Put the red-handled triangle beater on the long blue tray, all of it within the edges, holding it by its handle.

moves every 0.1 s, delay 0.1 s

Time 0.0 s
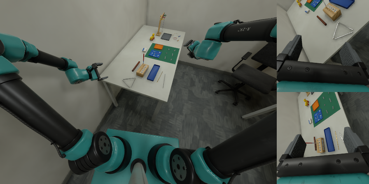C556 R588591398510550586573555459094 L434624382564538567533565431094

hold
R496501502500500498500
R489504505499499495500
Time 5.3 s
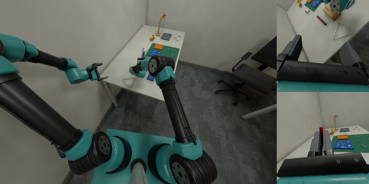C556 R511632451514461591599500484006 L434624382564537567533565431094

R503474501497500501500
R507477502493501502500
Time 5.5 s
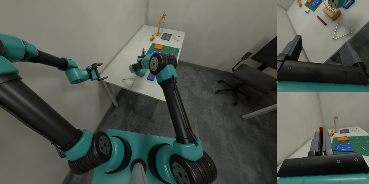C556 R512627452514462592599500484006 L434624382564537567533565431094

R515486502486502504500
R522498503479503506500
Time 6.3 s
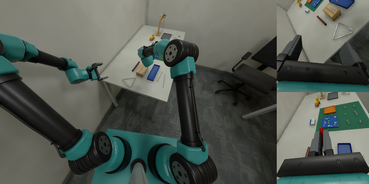C556 R531634454525530592596505473006 L434624382564537567533565431094

R516519502481502506500
R515519502483502505500
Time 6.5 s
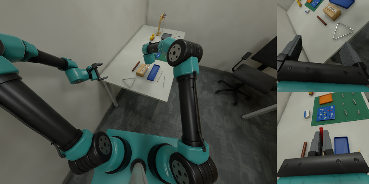C556 R534638455525544586595505470006 L434624382564537567533565431094

R513519502484502505500
R513520502485502505500
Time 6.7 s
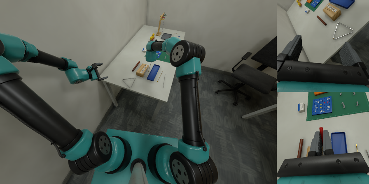C556 R537642455524555580595505468006 L434624382564537567533565431094

R513520502485502505500
R513522501484502504500
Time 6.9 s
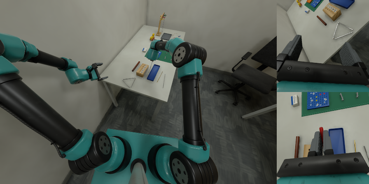C556 R539646456523564573594505466006 L434624382564537567533565431094

R513526501482502505500
R514532501481502506500
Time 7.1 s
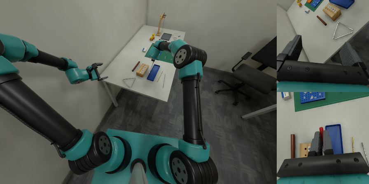C556 R542652456522574564593503464006 L434624382564537567533565431094

R516540502479503506500
R515545502480503506500
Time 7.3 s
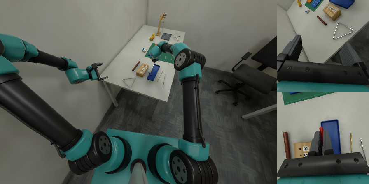C556 R546660456520584551592501461007 L434624382564537567533565431094

R510544501486502505500
R506537500493501502500
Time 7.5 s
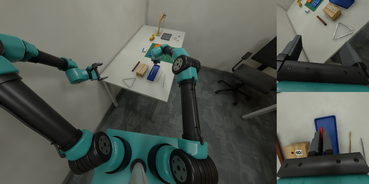C556 R548669457517590540592501460007 L434624382564538567533565431094

R503528500
R501519500
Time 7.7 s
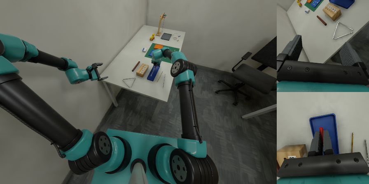C556 R549676457517591538591500460007 L434624382564538567533565431094

R500509500
R500503500
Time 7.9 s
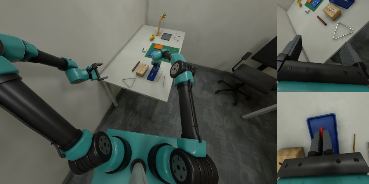C556 R549678457517591538591500460007 L434624382564538567533565431094

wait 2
R500501500
R500503500
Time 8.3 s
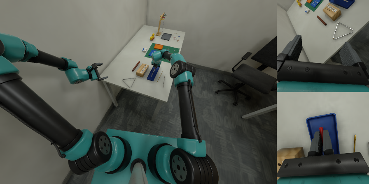C556 R549679457517591538591500460007 L434624382564537567533565431094

R500505500
R499505500
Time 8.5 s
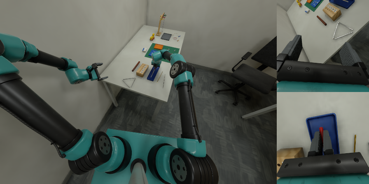C556 R549679457517591538591500460007 L434624382564537567533565431094

R499505500500499501500
R500505500
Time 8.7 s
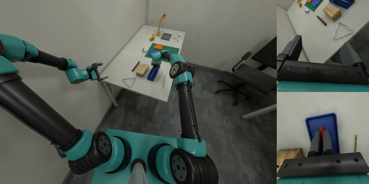C556 R548680457517591539592500460007 L434624382564537567533565431094

R500505500
R500505500
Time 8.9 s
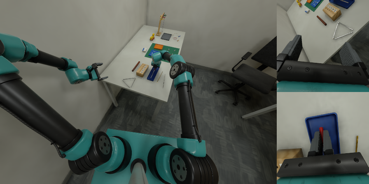C556 R548682457516591539592501460007 L434624382564537567533565431094

R500504500
R500504500
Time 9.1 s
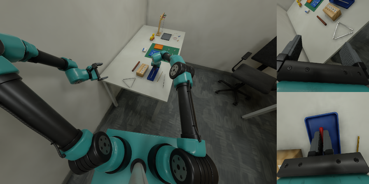C556 R548683457516591539592501460007 L434624382564537567533565431094

R500504500
R500504500
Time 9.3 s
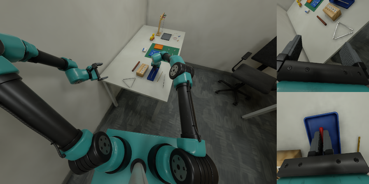C556 R548684457516591538592501460007 L434624382564537567533565431094

R500504500
R500500500500500500500
